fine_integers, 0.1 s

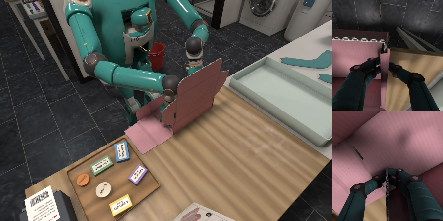R 585 -186 819, -5 7 -100, 53 85 3, 0, tips 0 -8 144, 12 6 146, -12 5 145. L 543 32 836, 25 -1 -97, 4 100 0, 5, tips 0 6 143, 12 -16 149, -12 -16 149. Base. Camera 956 -532 1480, -50 43 -75, 67 75 -2
58512,-18597,81923,-8510,-29506,-743,0,0,-825,14386,1151,642,14575,-1152,523,14452,54340,3186,83634,580,28866,-103,525,0,637,14333,1152,-1593,14924,-1151,-1603,14931,0,0,0

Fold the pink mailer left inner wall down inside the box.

58383,-18587,83023,-8147,-29726,-769,0,0,-1025,14386,1152,842,14575,-1151,723,14452,54424,2833,83763,618,28850,-159,0,0,-395,13747,1152,-1090,14710,-1152,-1092,14713,3,-15,-6
